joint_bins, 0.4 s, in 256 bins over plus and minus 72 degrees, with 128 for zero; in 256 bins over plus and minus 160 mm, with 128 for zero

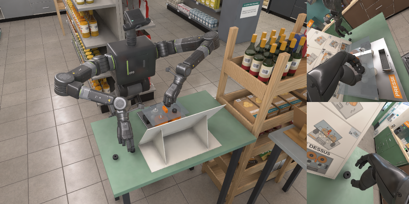R joints 111 51 -115 107 59 -66 80, 543 -257 67, 0 0 -100, 97 -25 0, 44, tips 15 17 124, 24 77 125, 6 77 125, -10 40 66, -21 39 59. L joints 120 47 -117 125 95 -37 7, 383 77 96, 1 0 -100, -37 93 0, 17, tips 12 -32 123, 24 -68 125, 5 -60 124, -10 -42 57, -22 -42 51. Torso joints 258. Base. Camera 1319 -509 992, -70 35 -63, 46 89 -1

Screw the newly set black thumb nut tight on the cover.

128 128 128 129 128 128 128 118 128 128 128 128 128 128 128 128 128 128 128 128 128 128 128 97 121 162 102 167 86 39 0 130 131 130 128 127 128 128 126 129 128 128 128 128 128 128 128 128 128 128
